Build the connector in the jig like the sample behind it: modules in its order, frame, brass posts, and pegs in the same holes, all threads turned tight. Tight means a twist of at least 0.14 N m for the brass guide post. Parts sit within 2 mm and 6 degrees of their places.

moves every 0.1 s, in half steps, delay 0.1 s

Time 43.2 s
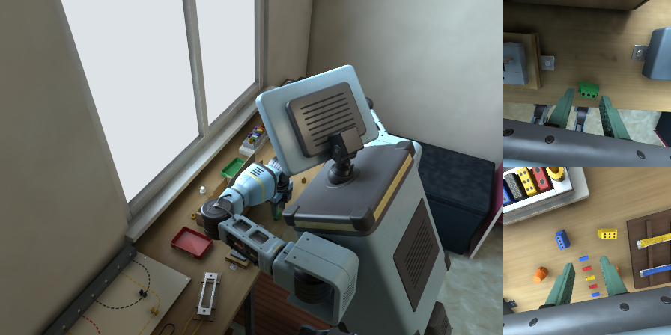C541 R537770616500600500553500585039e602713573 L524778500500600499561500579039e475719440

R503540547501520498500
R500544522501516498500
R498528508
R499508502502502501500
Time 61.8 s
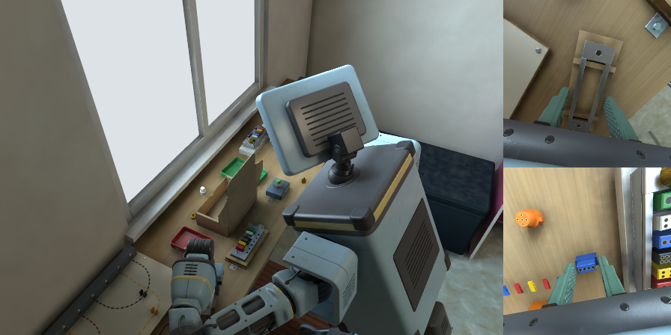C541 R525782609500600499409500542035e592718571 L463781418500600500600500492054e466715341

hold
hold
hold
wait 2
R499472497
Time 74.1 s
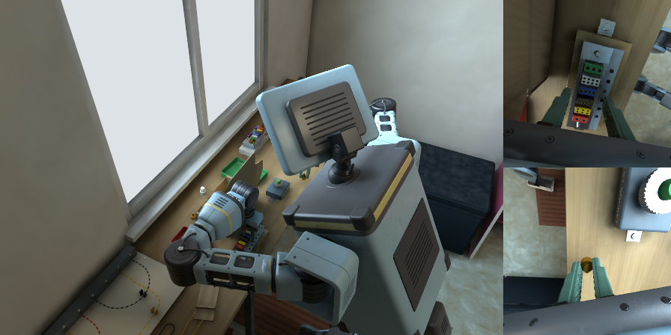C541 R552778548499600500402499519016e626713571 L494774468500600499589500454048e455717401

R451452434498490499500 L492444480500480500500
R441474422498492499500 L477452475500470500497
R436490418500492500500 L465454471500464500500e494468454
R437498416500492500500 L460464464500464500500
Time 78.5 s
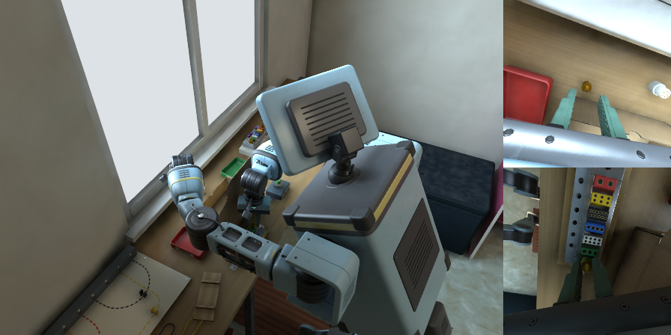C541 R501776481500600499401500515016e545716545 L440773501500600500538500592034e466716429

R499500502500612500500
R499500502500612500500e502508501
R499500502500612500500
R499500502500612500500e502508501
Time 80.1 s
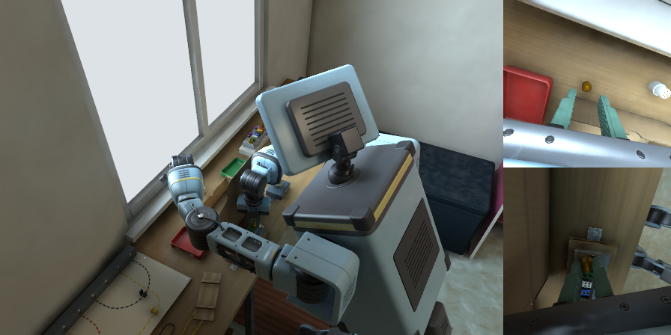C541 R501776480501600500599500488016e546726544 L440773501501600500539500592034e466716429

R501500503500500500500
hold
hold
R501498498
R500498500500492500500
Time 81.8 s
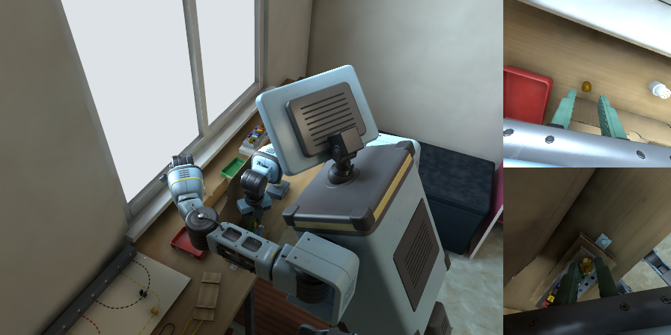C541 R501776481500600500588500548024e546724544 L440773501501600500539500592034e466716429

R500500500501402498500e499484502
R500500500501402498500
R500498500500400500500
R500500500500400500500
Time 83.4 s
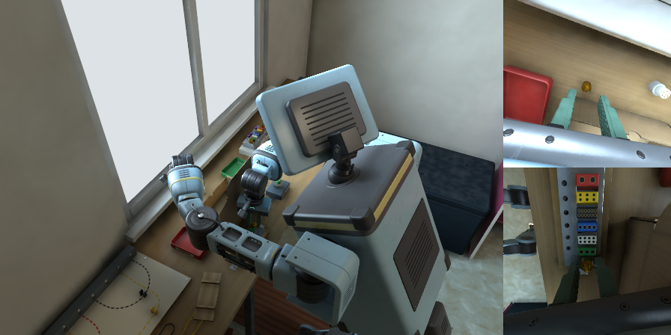C541 R501776481499600499403499524024e545716545 L440773501500600500539500592034e466716429

hold
hold
R500500500500508500500
R500500500500542500500
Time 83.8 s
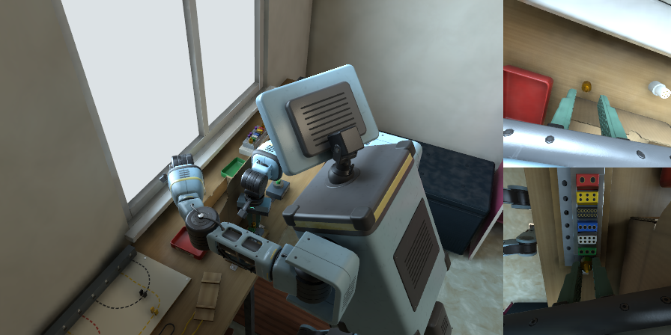C541 R501776481499600499403500525017e545717545 L440773501500600500539500592034e466716429

R500500500500580500500
R498500499500598500500e497504496
R498500499500600500500
R497500501500600500500
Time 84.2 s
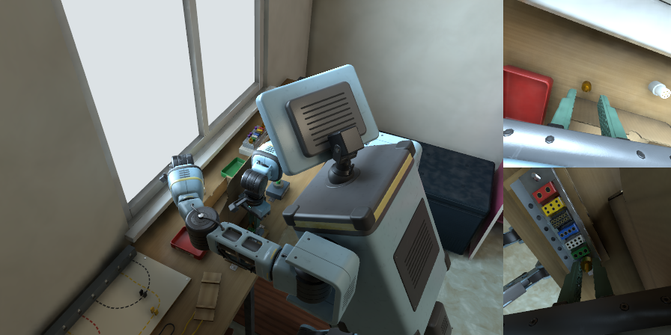C541 R501776481500600500433500574017e545718545 L440773501500600500539500592034e466716429

R497500501499600502500e502508501
R497500501499602502500
R499500502499602502500
R499500502500602500500e502506501
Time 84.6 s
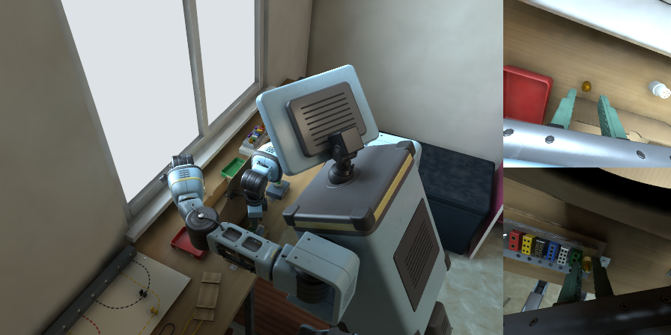C541 R501776481500600500502500600017e545720545 L440773501500600500539500592034e466716429

R499500502500600500500
R499500502502600501500
R498500504502602501500
R498500504500602500500e504510502
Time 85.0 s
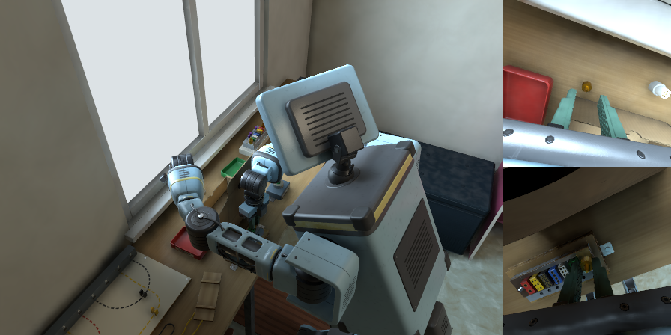C541 R501776480500600501570500572017e545722544 L440773501500600500538500592034e466716429

R500500504499600502500
R500500504502600501500
R500500504502594501500e501510498
R501500503502560501500
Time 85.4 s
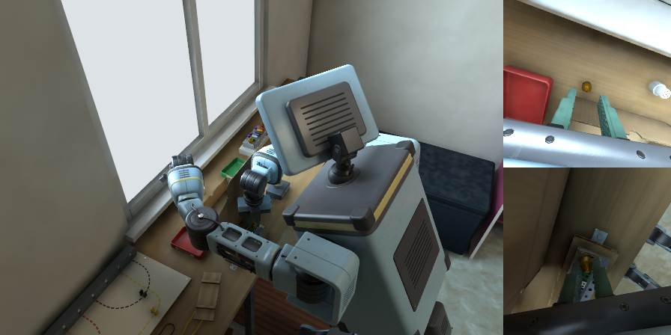C541 R501776480500600500600500505017e546725544 L440773501501600500538500592034e466716429

R501500503500522500500
hold
hold
R501500503502494501510
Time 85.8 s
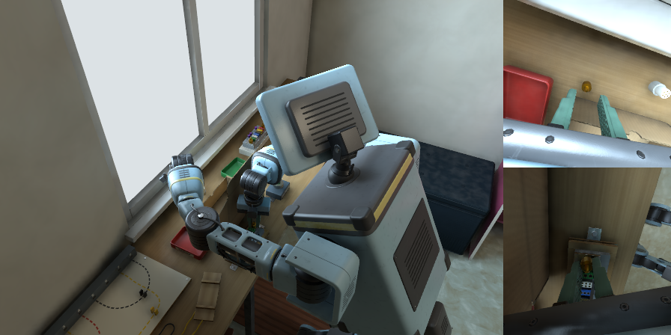C541 R501776480500600500599500487016e546726544 L440773501501600500539500592034e466716429

R501500503502482501508
R501500503501450498500
R500500500501418498500
R500500500500402500500e498482504
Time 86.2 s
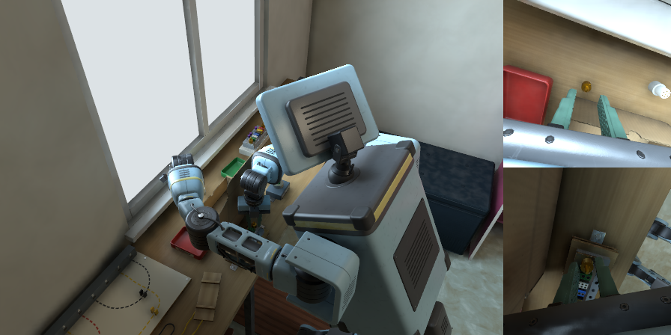C541 R501776481500600501599500513024e546725544 L440773501500600500539500592034e466716429

R500500500500400500500
R500500500500402500500
R500500500501402498500
R500500500501402498500e499486502
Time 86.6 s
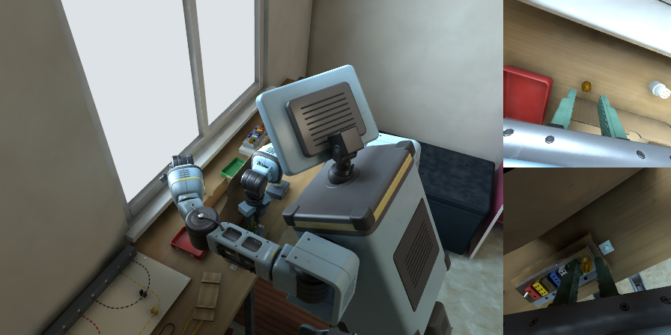C541 R501776481500600500564500577024e545722544 L440773501500600500539500592034e466716429

R498500499500400500500
R500498500500400500500
R500500500500402500500
R500500500500402500500e499486502
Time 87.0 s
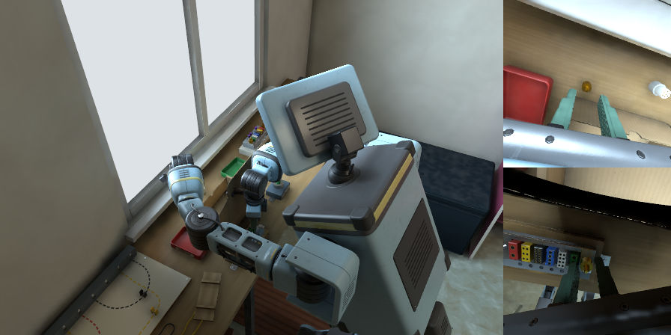C541 R501776481499600500495500600024e545720545 L440773501501600500538500592034e466716429

R500500500500400500500
R500498500501400498500
R500500500501402498500
R500500500500402500500e498488499
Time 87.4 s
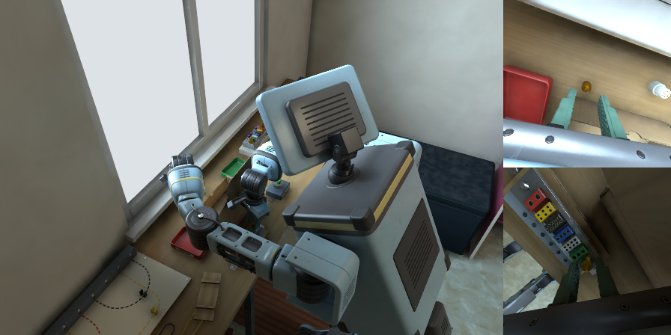C541 R501776481500600500429500571024e545718545 L440773501501600500539500592034e466716429

R500500500500408500500
R500500500502442501500
R500500500500478500500
hold
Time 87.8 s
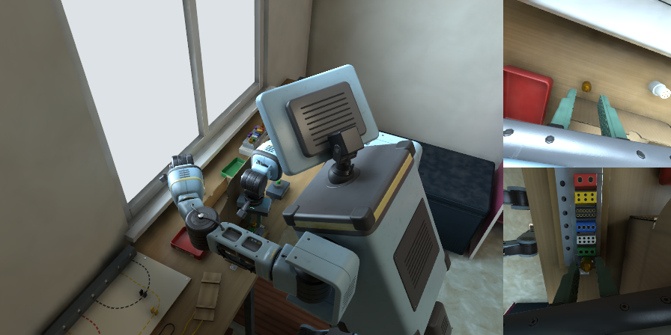C541 R501776481500600500403500525024e545716545 L440773501501600500538500592034e466716429

R500500500500502500475
hold
hold
hold
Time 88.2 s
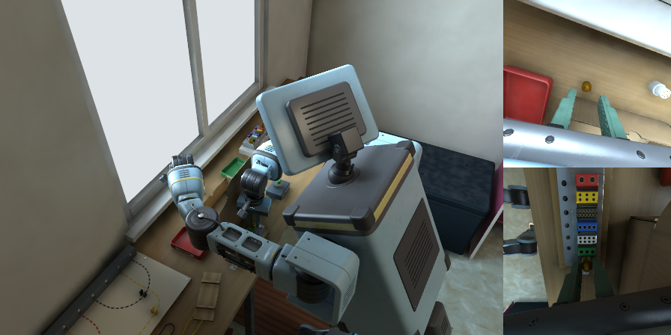C541 R501776481500600500403500525017e545716545 L440773501501600500539500592034e466716429

R500500500500506500500
R500500500500542500500
R500500500499580502500
R498500499499596502500e500504500
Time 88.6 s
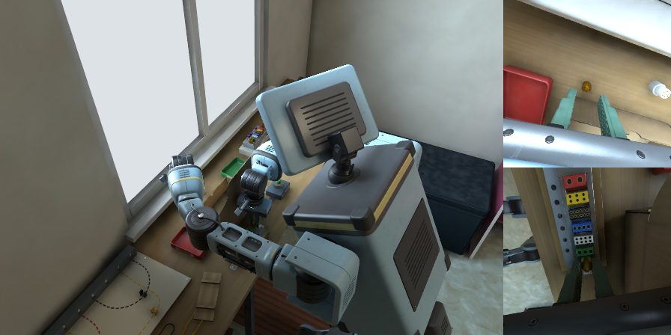C541 R501776481500600500411500545017e545717545 L440773501501600500539500592034e466716429

R498500499500600500500
R497500501500602500500
R497500501499602502500
R497500501499600502500e502506501
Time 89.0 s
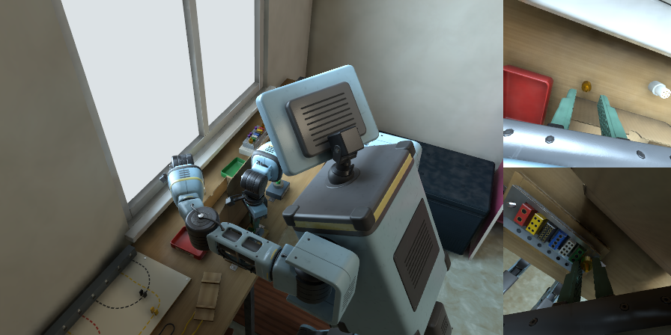C541 R501776481500600500465500594017e545719545 L440773501500600500539500592034e466716429

R497500501499600502500
R497500501500602500500
R498500504500602500500
R498500504501600503500e501508498
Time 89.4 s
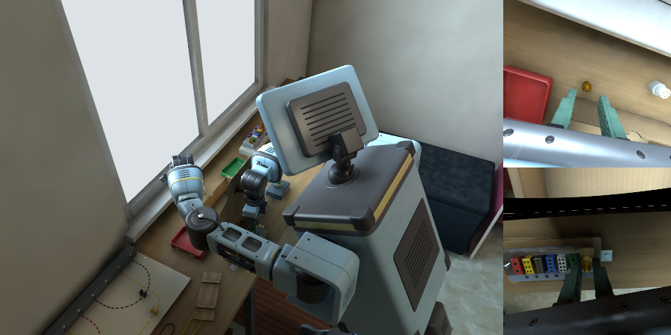C541 R501776480500600500539500592017e545721544 L440773501500600500539500592034e466716429

R498500504501600503500
R498500504502602501500
R498500504500602500500e501508498
R500500504500602500500
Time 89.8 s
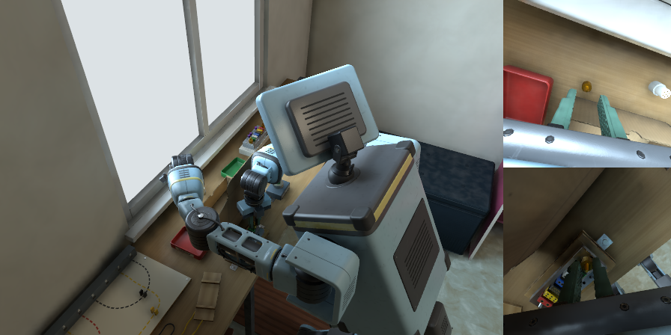C541 R501776480500600500591500541017e545724544 L440773501501600500538500592034e466716429

R500500504502594501500
R500500504502558501500
R500500504500522500500
hold
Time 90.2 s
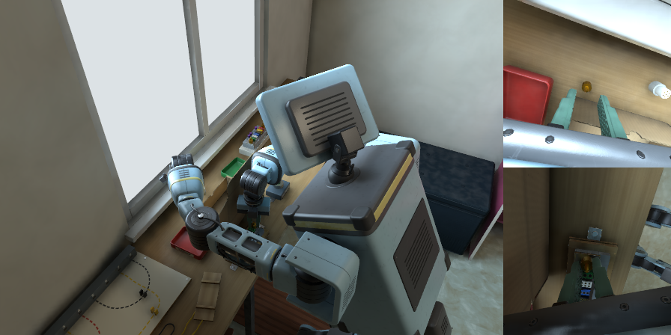C541 R501776480500600500599500488017e546726544 L440773501501600500538500592034e466715429

hold
R500500504503492499510
R500500504503482499508
R501500503502450501500e498486504
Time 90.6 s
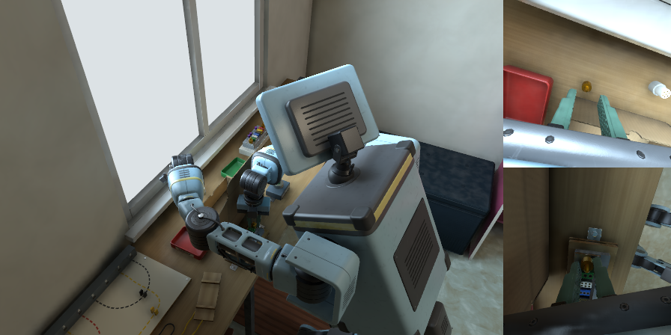C541 R501776481500600500600500490026e546726544 L440773501501600500539500592034e466715429

R502500501500418500500
R500500500501404498500
R498500499500402500500
R500500500500400500500e499484502
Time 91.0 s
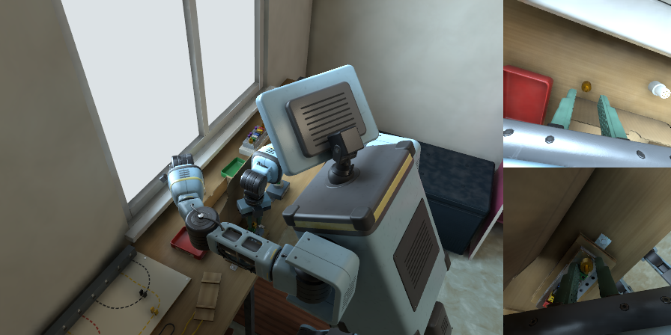C541 R501776481500600501588500548025e545724544 L440773501500600500539500592034e466716429

R500500500500400500500
R500500500500402500500
R500500500501402498500
R500500500501400498500e497486501
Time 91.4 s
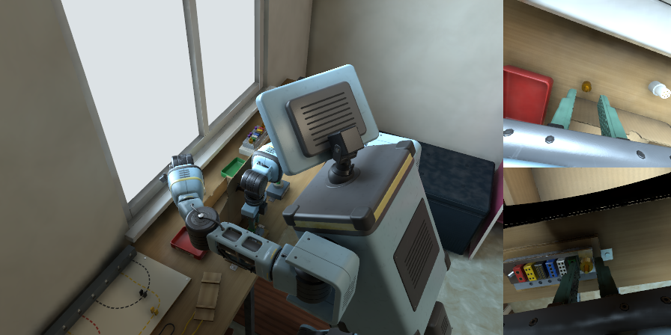C541 R501776481499600500532500595025e545721545 L440773501501600500539500592034e466716429

R500500500500400500500
R500500500500402500500
R500498500500402500500
R500500500500400500500e498486499
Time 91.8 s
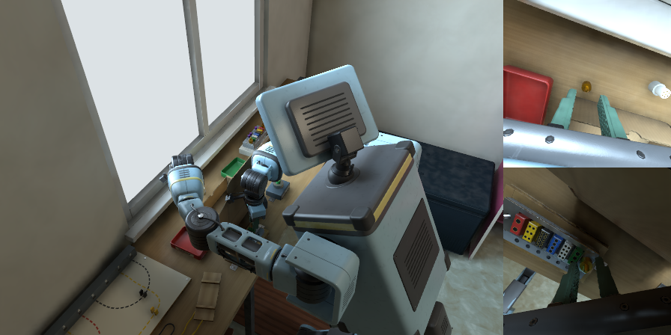C541 R501776481499600500460500592025e545719545 L440773501500600500539500592034e466716429

R500500500500400500500
R500500500500402500500
R500500500502408501500
R500500500502442501500
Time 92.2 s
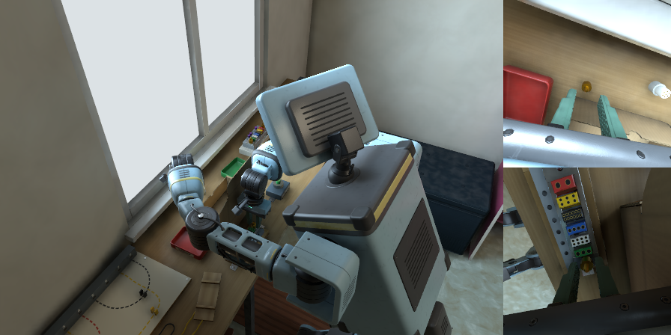C541 R501776481500600499409500541025e545717545 L440773501501600500538500592034e466716429

hold
hold
R500500500500500500475
hold
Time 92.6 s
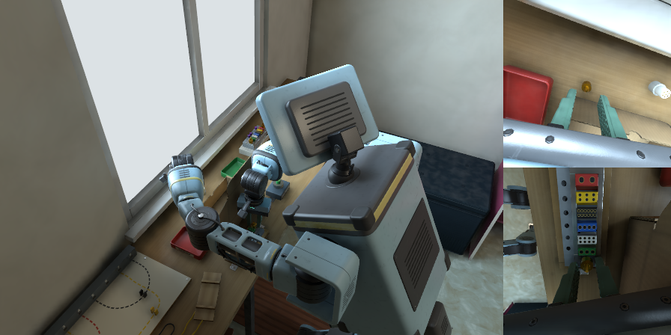C541 R501776481499600500403499525024e545717545 L440773501501600500539500592034e466716429

hold
hold
R500500500500508500500
R500500500500542500500
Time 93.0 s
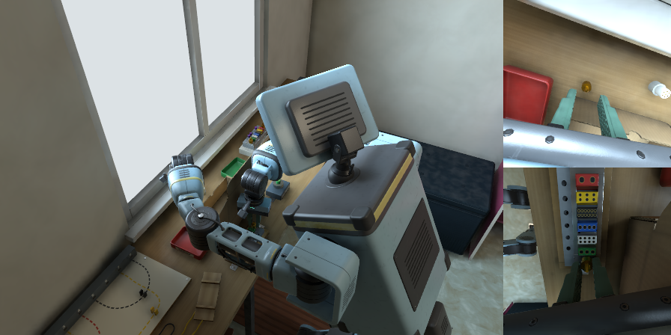C541 R501776481499600500403499525017e545717545 L440773501501600500539500592034e466716429

R500500500500578500500e500502500
R498500499500596500500
R498500499500600500500
R497500501499602502500e502506501
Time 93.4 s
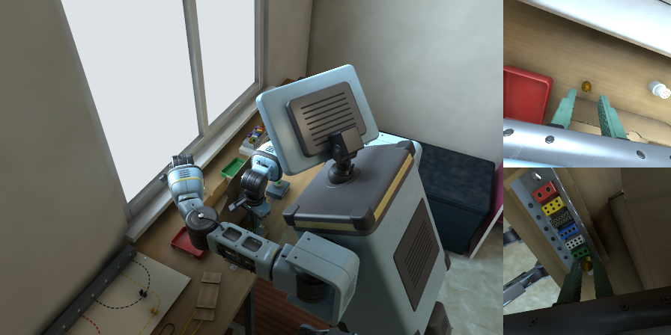C541 R501776481500600500433500574017e545718545 L440773501500600500539500592034e466716429

R497500501499602502500
R497500501499602502500
R497500501499600502500e502508501
R499500502499600502500
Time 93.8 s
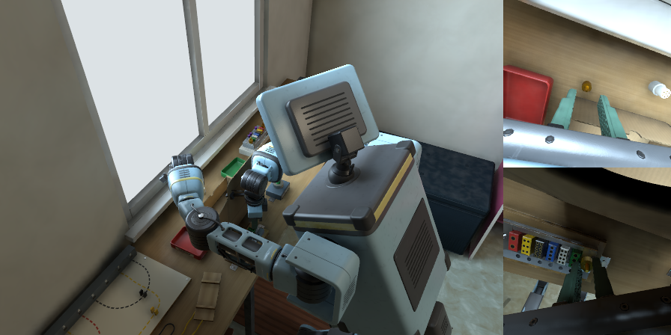C541 R501776481500600500502500600017e545720544 L440773501500600500538500592034e466715429

R499500502499602502500
R498500504499602502500e502508501
R498500504500600500500
R498500504500600500500
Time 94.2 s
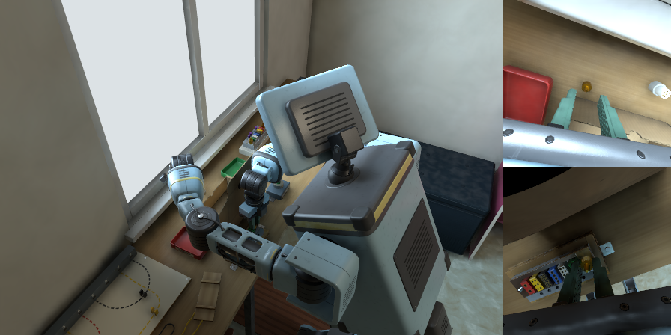C541 R501776480500600500570500572017e545722544 L440773501500600500539500592034e466716429

R498500504502602501500
R500500504502602501500e501508498
R500500504502594501500
R500500504500560500500
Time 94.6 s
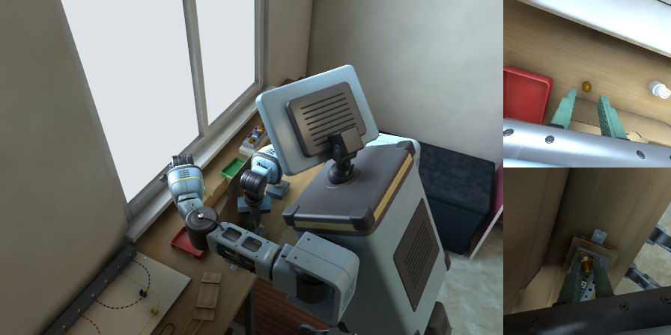C541 R501776480501600500600499505017e545724544 L440773501501600500538500592034e466716429

hold
R500500504502504501500
hold
hold
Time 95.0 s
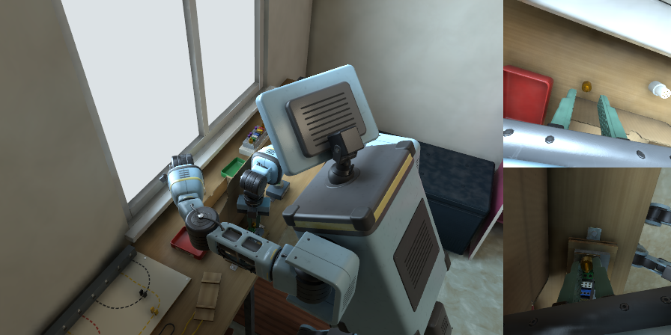C541 R501776480500600500599500487017e546725544 L440773501501600500539500592034e466716429

R500500504502492501510
R500500504502482501507
R501500503500450500500
R500500500500418500500
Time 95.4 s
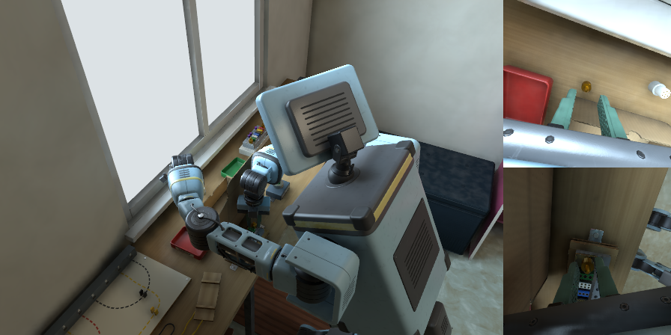C541 R501776481500600501600500497024e546725544 L440773502501600500539500592034e466716429

R501500498500404500500e497482501
R500500500501402498500
R500498500501400498500
R500500500500400500500
